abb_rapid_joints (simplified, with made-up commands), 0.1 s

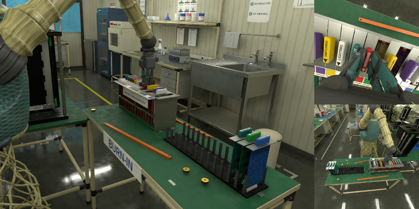R joints 134 -7 13 88 -7 -46 28, 819 -43 211, 0 0 -100, -17 -98 0, 18. Torso joints 670. Base. Camera -84 -1080 538, 65 69 -32, 73 -68 4
MoveAbsJ [134.0,-6.7,12.8,88.1,-6.7,-46.0,28.3], v10, fine, tool0;
g_MoveTo 17.5;
Set_torso [670.4];
Set_base [0.0,0.0,0.0];

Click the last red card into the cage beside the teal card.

MoveAbsJ [136.7,-5.8,12.9,88.4,-6.5,-48.6,27.7], v300, fine, tool0;
